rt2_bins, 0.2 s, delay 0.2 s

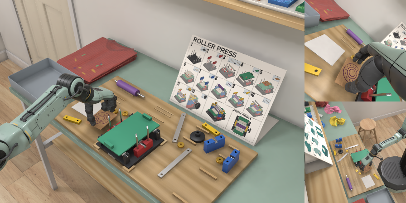R 532 240 77, 2 0 -100, 93 38 2, 76, tips 19 8 149, 31 101 150, 8 105 150, -13 50 69. Base. Camera 174 -765 965, 40 67 -62, 84 -54 -4

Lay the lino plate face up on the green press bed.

0 133 111 157 129 129 123 120 128 128 128 128 128 128 128 128 128 128 129 127 128 128 128
